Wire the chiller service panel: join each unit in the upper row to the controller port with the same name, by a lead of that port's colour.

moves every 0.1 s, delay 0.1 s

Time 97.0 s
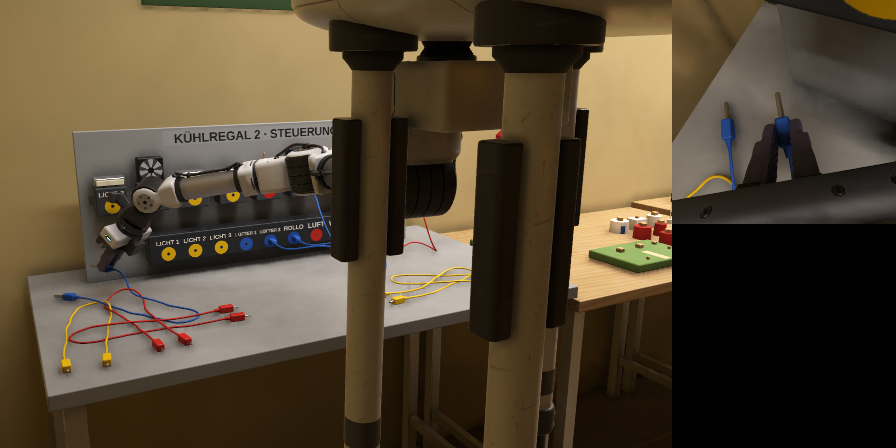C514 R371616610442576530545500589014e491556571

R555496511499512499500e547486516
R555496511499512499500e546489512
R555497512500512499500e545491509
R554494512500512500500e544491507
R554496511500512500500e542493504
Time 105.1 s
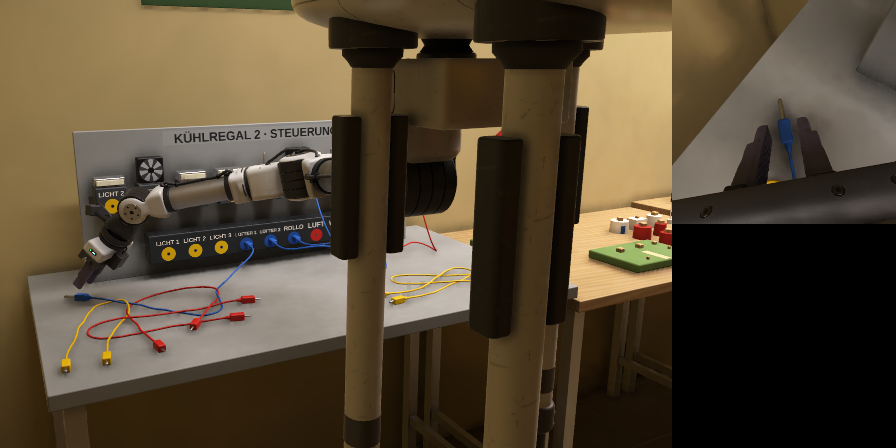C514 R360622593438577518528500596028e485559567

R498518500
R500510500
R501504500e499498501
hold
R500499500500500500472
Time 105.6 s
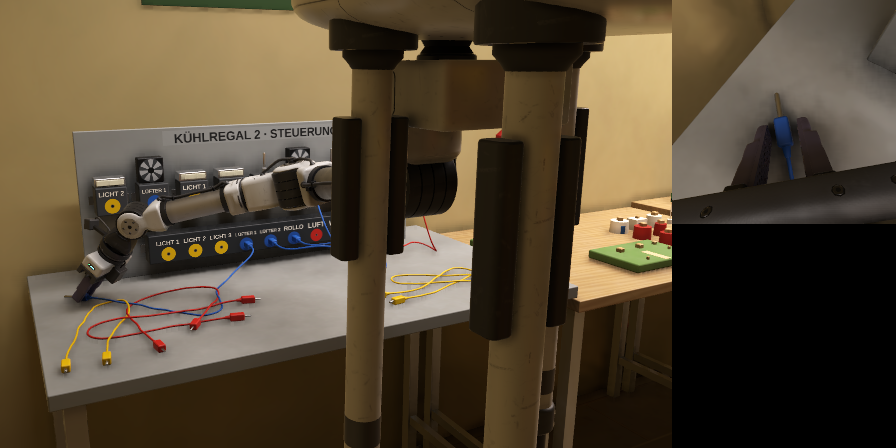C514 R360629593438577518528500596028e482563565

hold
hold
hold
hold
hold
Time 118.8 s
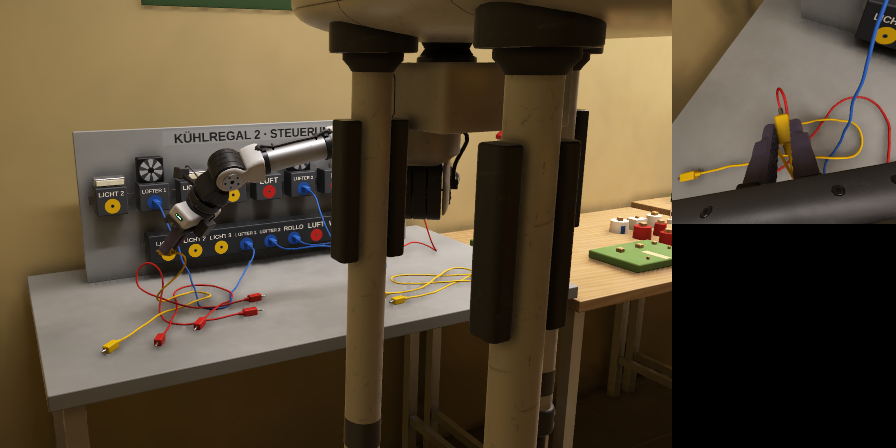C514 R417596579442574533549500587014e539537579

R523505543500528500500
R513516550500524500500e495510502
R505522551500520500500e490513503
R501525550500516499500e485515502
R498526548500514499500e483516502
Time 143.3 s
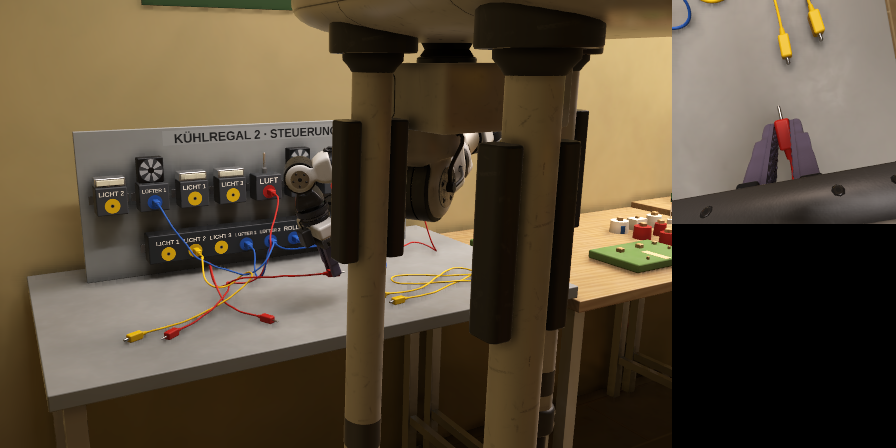C514 R502615588530594516545501410014e570534569

R536494500500498500500e532490477
R535494499e530490476
R534493499
R529494500500499500500
R522496500
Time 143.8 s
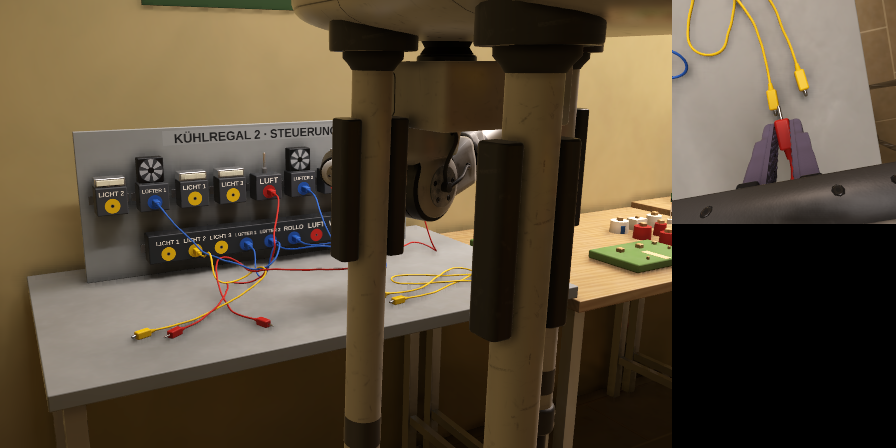C514 R522611588530594516547500412014e589528555

R512498500
R504499500
hold
hold
hold
R508504495500501500500
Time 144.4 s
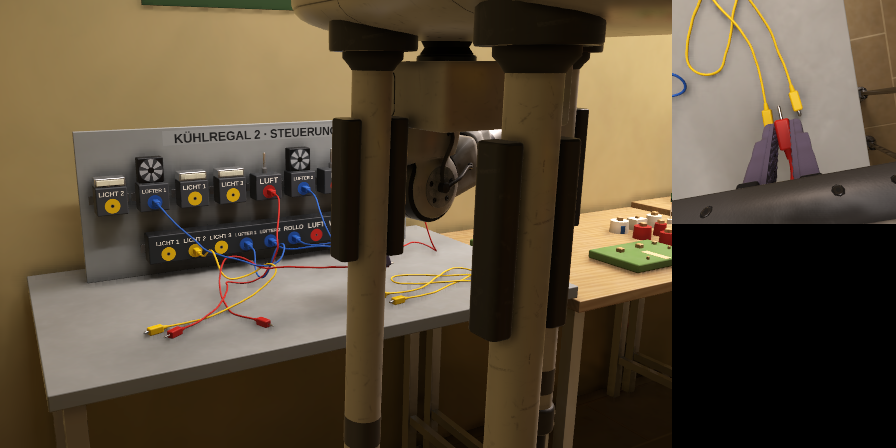C514 R527610588530594517547500412014e591528552

R516507489500503500500
R520509486500504500500e515500484
R521509485500505500500e513499484
R521510485499505500500
R521509485499504500500
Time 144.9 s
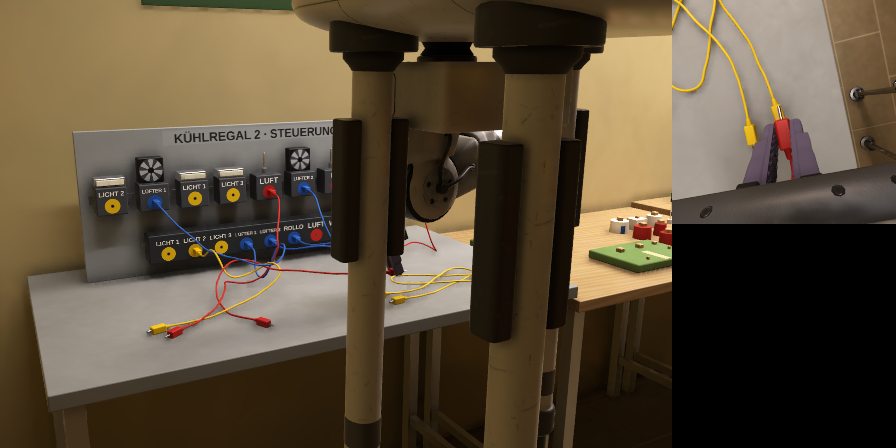C514 R535613583531594515543501410014e597528546

R520509487500504500500
R516507490500504500500
R509504494
hold
hold
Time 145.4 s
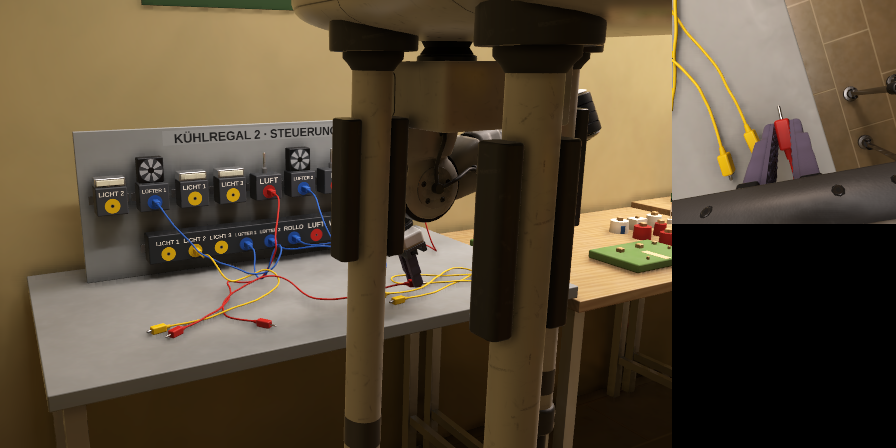C514 R544617577532594512537500407014e603529539

hold
hold
hold
hold
R492491498500497500500
R482481496500495500500
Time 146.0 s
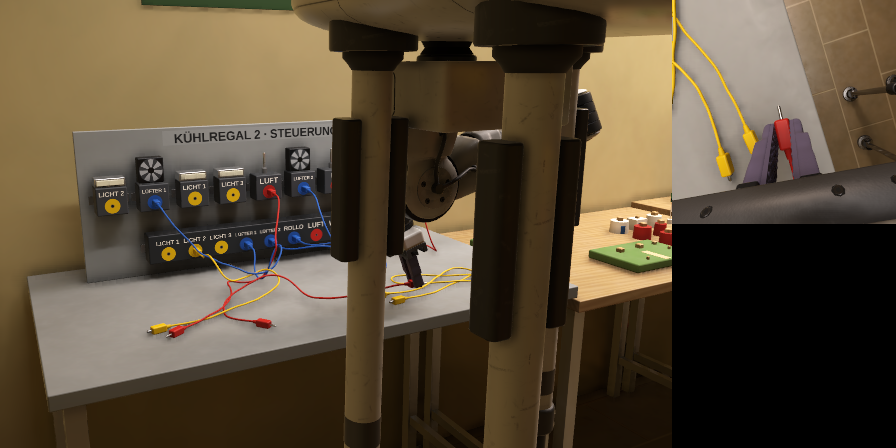C514 R542616576531594513538500408014e603529539

R472471494500492500500e486483512
R467466493500490500500e482478514
R464462493500489500500
R462461493500489500500
R462462493500489500500e480500522
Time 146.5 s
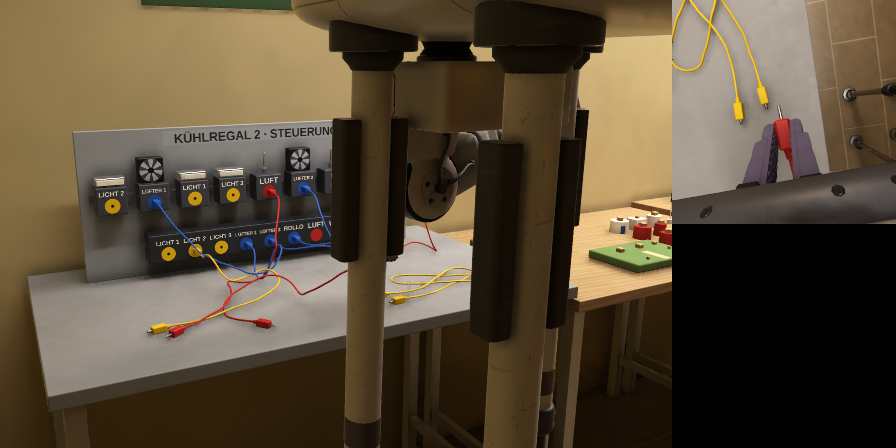C514 R527600573529594518552500414014e596521544

R462462493500489500500e479502523
R462463493500489500500
R460465493500488499500
R457467493500486500500
R455469493500485500500
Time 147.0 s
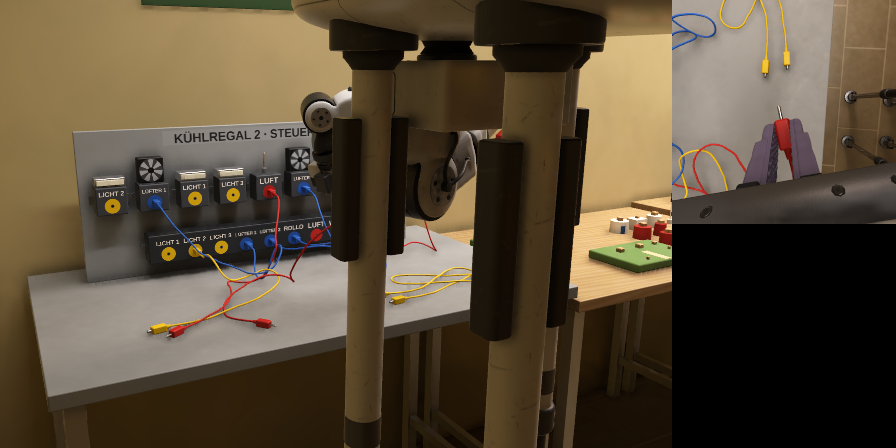C514 R505580569525594524569500428014e583516556

R454472494500484500500
R452476494500483500500e458486516
R450479494500481500500e457488514
R448482494500480500500e456492514
R447485495500479501500e456495512
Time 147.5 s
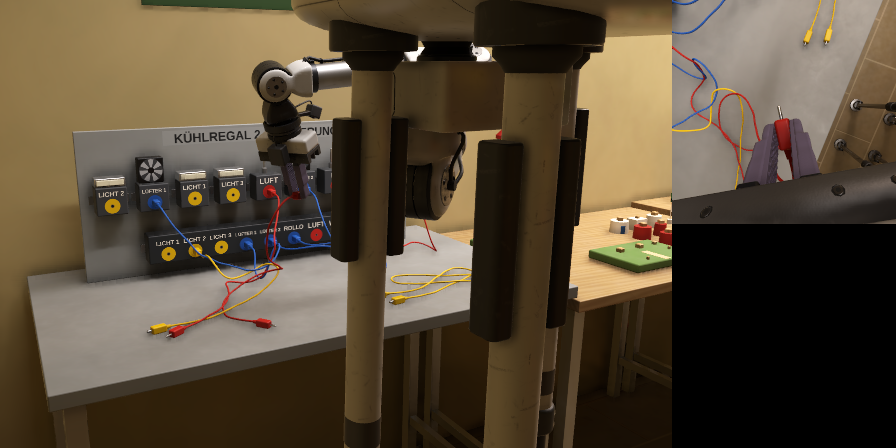C514 R477566565516594531590499456014e556508566

R446488495500479501500
R445491495500478501500
R445494495500477501500
R445496495500476501500e458505506
R444498495500476500500e458504503
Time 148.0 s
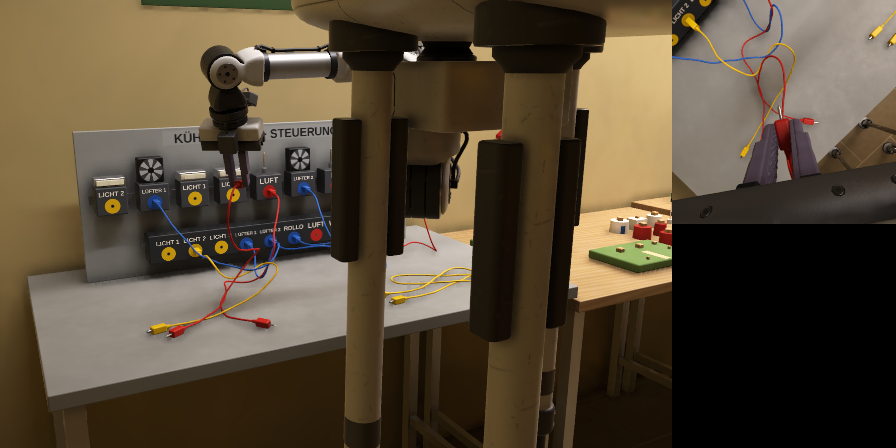C514 R450561562503594534600500492014e537509571

R444500496500477500500e458506502
R444502497500477501500e460509501
R445507499500477501500e463513501
R446512501500478501500e464516500
R449516503499479501500e466518500
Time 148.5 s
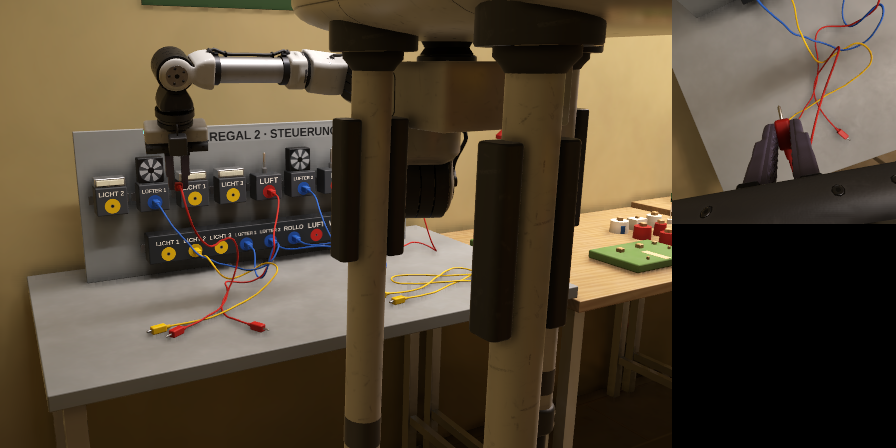C514 R418563560488594532593500537014e511514571

R452518505499481501500e470518499
R457521507500483501500
R461524508500485501500
R464527509500486501500
R466529510500487501500
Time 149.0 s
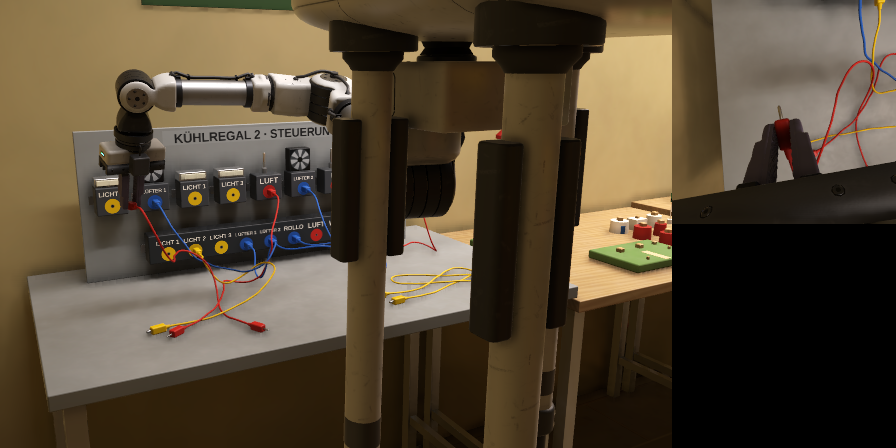C514 R397573563479594527579500561014e498522570

R468531511500488501500e481521497
R471533512500490500500e480520495
R472534513500490501500e481521495
R473534514500490501500
R473534514500491501500
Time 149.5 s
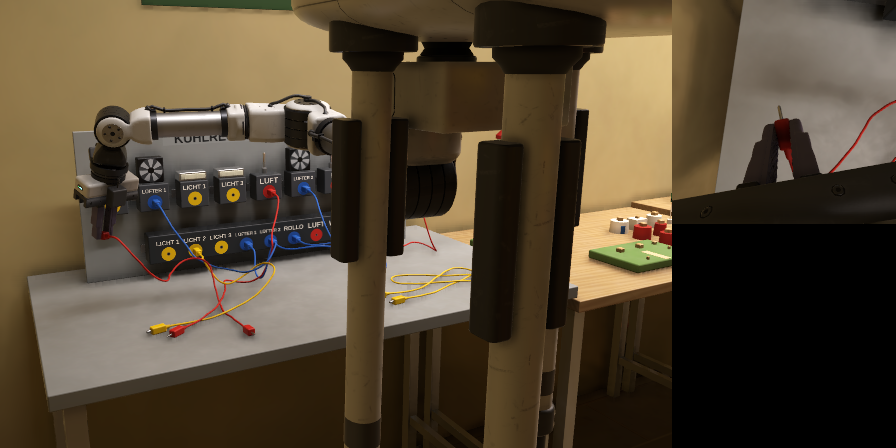C514 R379591570474594521563500578014e485536567

R473535513500491501500
R472535513500490501500
R473535514500490500500
R473535514500491500500e473522480
R474534513500491501500e473520478
